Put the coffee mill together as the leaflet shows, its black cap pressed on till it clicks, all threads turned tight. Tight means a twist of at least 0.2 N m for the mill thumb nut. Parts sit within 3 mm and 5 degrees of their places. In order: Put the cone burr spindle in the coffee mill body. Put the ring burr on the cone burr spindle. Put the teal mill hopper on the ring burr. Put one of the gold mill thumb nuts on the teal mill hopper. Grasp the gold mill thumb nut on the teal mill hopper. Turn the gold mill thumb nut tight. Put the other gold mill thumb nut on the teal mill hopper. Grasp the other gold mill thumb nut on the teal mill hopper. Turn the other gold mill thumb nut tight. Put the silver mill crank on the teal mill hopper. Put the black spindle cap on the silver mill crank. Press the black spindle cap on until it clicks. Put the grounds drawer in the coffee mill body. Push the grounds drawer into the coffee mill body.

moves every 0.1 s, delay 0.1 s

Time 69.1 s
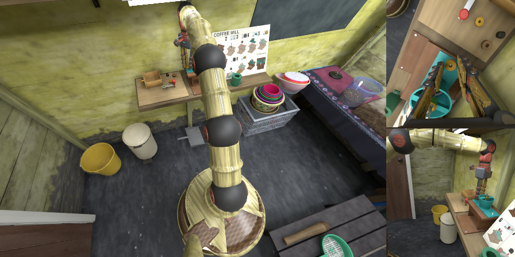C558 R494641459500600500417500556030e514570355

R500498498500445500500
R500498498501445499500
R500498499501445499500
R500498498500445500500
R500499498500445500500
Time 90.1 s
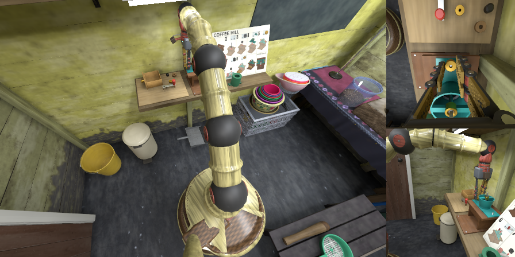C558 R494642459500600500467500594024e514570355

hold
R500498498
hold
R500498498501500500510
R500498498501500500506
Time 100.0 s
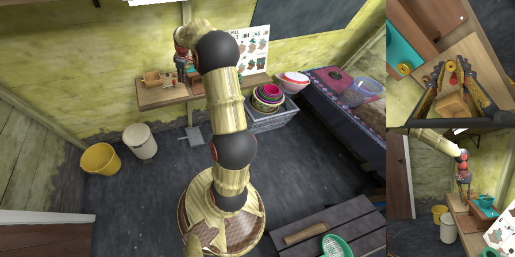C558 R486651438494598521473519406023e514550330

R525476469510485498500
R535480486507477494500
R543484505504471491500
R546489520501469489500
R545491526500468489500
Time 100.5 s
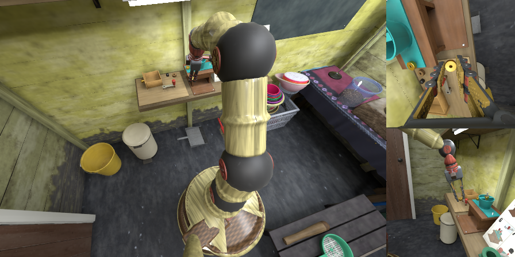C558 R503641431491594532514533407023e524539311

R545492526500468489500
R545490525501468489500
R544490525501468489500
R542490527499468490500
R536494530496468490500
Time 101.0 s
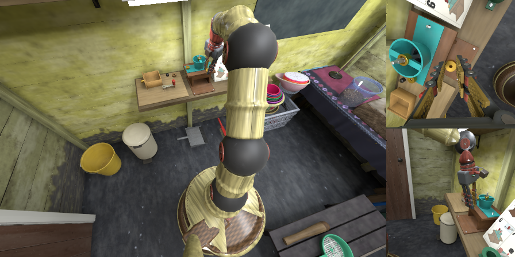C558 R525637444492596526566525429023e531544324

R528496533494470490500
R512499532491476491500
R499501529489482493500
R490503526491487495500
R486502523493491497500
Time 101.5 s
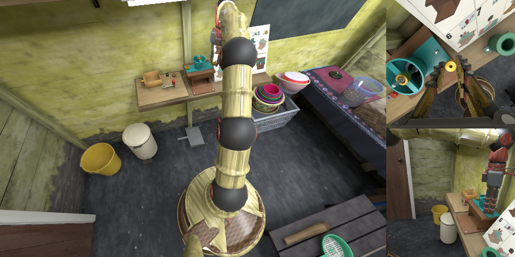C558 R536637462498600505595503470023e534563350

R487499517496495498500
R489499511
R492499504
hold
hold
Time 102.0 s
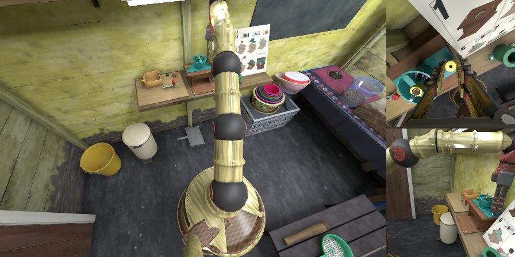C558 R532638469500600500597500476023e531582364

R499498498
hold
hold
R499498498
R497498498
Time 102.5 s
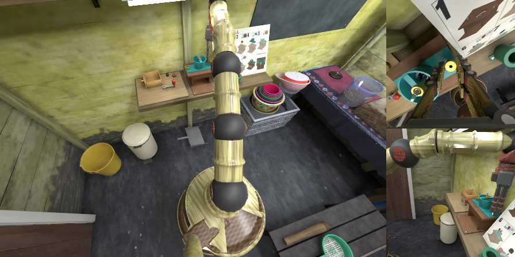C558 R531637469500600500597500476023e531582365

R497500497
R499502497
R500503497
R500504498
R500504498
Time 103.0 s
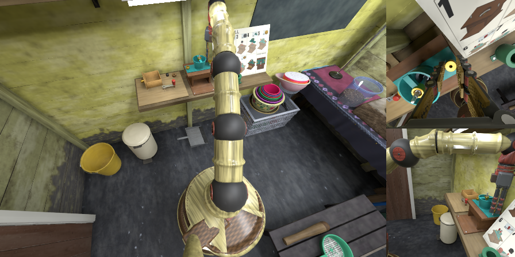C558 R531639469500600500597500476023e531582365

R500498497
hold
hold
R499498498
R499498498
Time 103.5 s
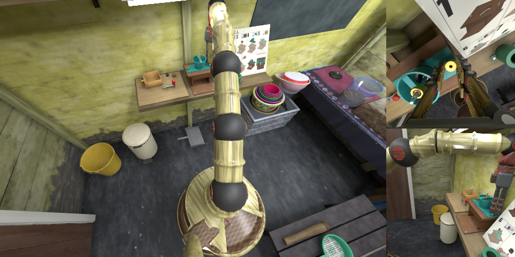C558 R531639469500600500597500476023e531581364

hold
R500497498
R500495498
R500493498
R500495497
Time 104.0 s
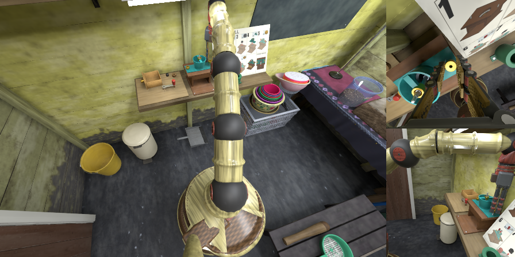C558 R531638470500600500597500476023e531582365

hold
hold
hold
R500500497
R500502497
R500503497
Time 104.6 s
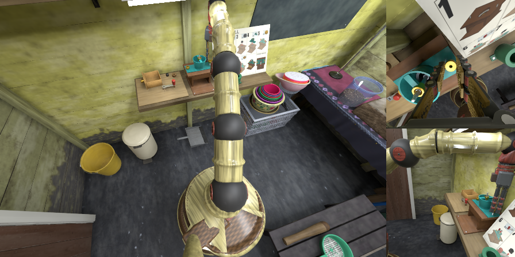C558 R531638469500600500597500476023e531582365

R500503497
R500503497
R500503498
R500502498
hold
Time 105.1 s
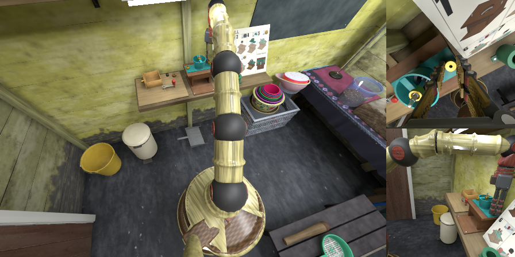C558 R531641469500600500597500476024e531581364

hold
R499500498500522500500
R499500498500543500500
R499500498500551500500
R499500498500552501500
R499500498500552501500
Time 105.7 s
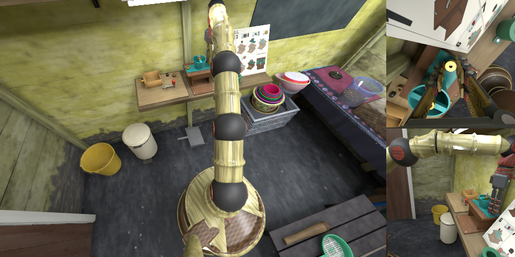C558 R531641470500600500573500432023e531581364

R499500498500552501500
R499499498500552501500
R499500498500549501510
R499500498500531500506
R499500498500509500500
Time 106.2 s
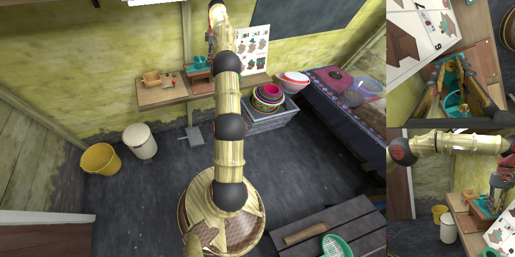C558 R531641469500600500487500401023e531581364

R499500498500482500500
R499498498500460500500
R500496497501450500500
R500497497501449500500
R500498497500449500500
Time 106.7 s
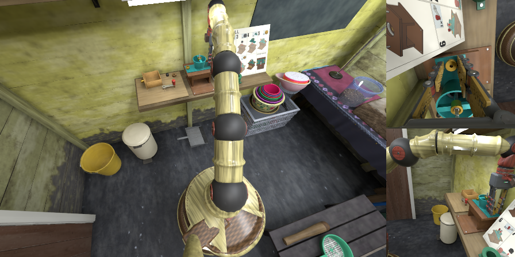C558 R531641469500600500526500403030e531580364

R500499499500449500500
R500499499501449499500
R500498497501452499487
R499497496500469500500
R499498498500491500500
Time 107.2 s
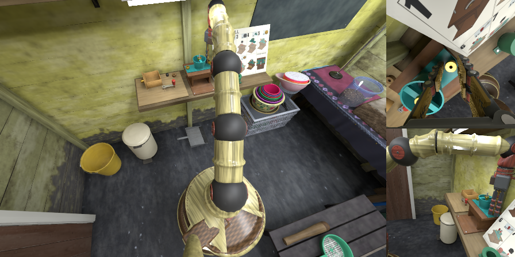C558 R531641469500600500594500465030e531580363

R500499499500519500500
R500498498500540500500
R499498497500550501500
R499498498500552501500
R499498498500552500500
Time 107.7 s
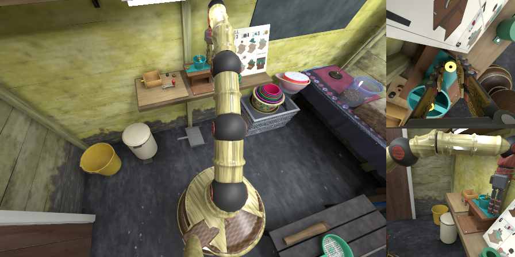C558 R531641469500600500573500431024e531581364

R499498498500551500490
R499498498500551501500
R499498498500548501510
R499498498500531500506
R499498498500509500500
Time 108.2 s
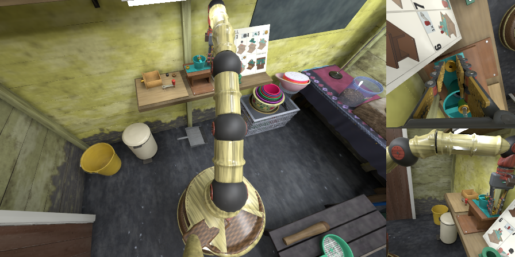C558 R531642469500600500486500401024e531581364

R499498498501481500500
R499498498501459500500
R500497498500450500500
R500498498500449500500
R500499498500449500500
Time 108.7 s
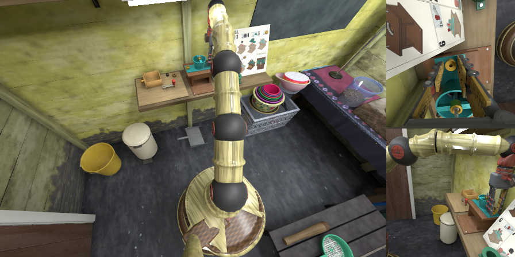C558 R531641469500600500526500403030e531581364

R500498497501448500500
R500498497501448500500
R500497497501452499486
R500498498500470499500
R499499498500492500500
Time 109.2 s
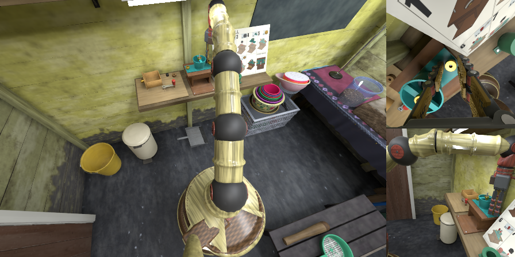C558 R531641469500600501594500465030e531580364

R500499498500519500500
R500498498500540500500
R500498498500549501500
R499498498500551501500
R499498498500552500500
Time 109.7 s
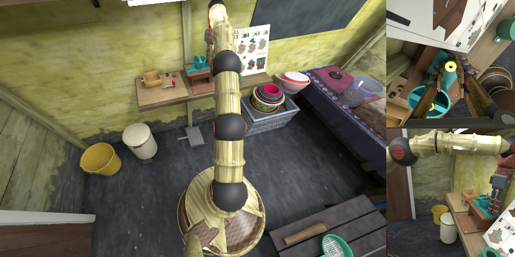C558 R531641469500600500573500431024e531580364

R499498498500552500500
R499498498500551501490
R499498498500548501510
R499498498500531500506
R499498498500508500500
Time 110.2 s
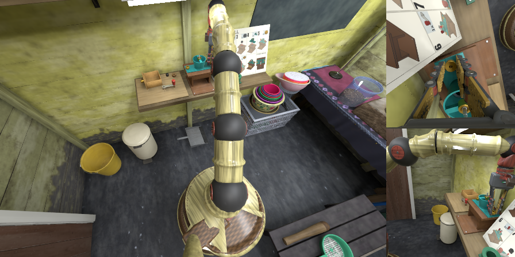C558 R531642469500600500486500401024e531580364

R499498498500481500500
R500498498500460500500
R500498498501450500500
R500498497501448500500
R500497497500448500500
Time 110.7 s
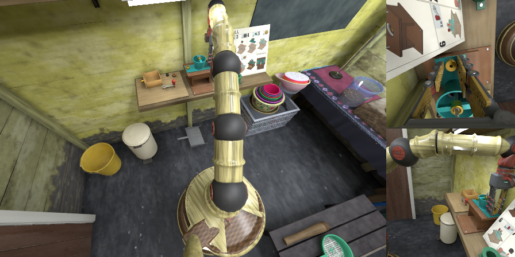C558 R531642469500600500516500401030e531581364

R500498498500449500500
R500500498500449500500
R500498498501452499486
R500497497501469499500
R499497497500491500500
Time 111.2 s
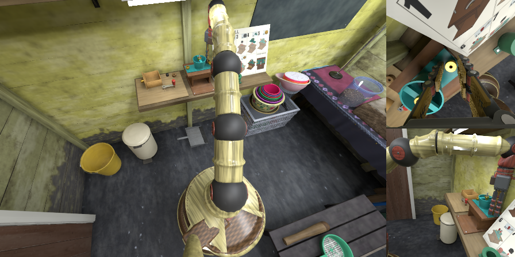C558 R531642469500600500594500465030e531581364

R499499498500519501500
R500500498500541501500
R500498498500550500500
R500497498500551500500
R499497498500551500500
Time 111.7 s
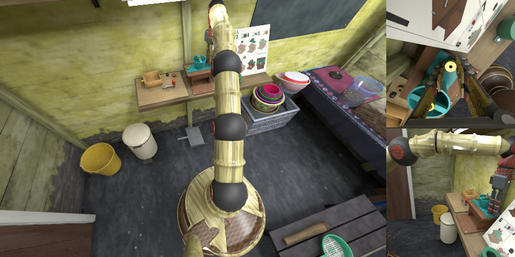C558 R531642469500600500572500431024e531580364

R499497498500551500500
R499497498500551501500
R499497498500548501510
R499497498500531500506
R499497498500509500500
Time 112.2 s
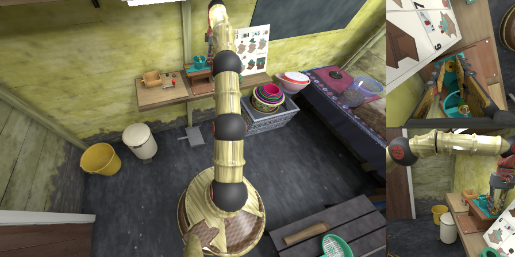C558 R531642469500600500486500401023e531581364

R499497498501481500500
R500499498501459500500
R500498497500450500500
R500499498500449500500
R500499498500449500500
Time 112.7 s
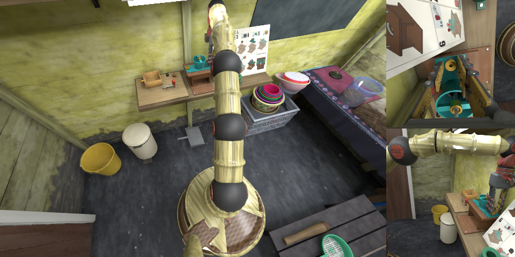C558 R531641469500600500526500403030e531580364

R500498498501449499500
R500497497501448499500
R499497497500452500487
R500499498500469500500
R500500498500488500500
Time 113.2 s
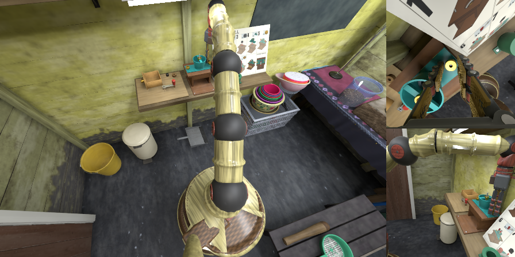C558 R531641469500600500594500465030e531580364

hold
hold
hold
hold
hold
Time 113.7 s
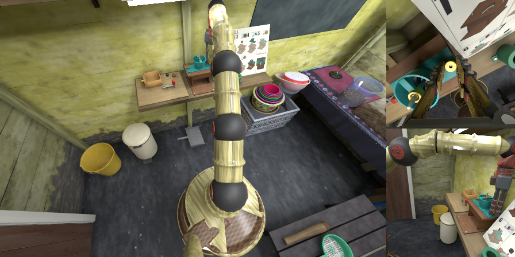C558 R531642469500600500597500475024e531580364

R500497498500521500490
R500497498500543500500
R500497498500551500500
R499497498500551500500
R499497498500551501500
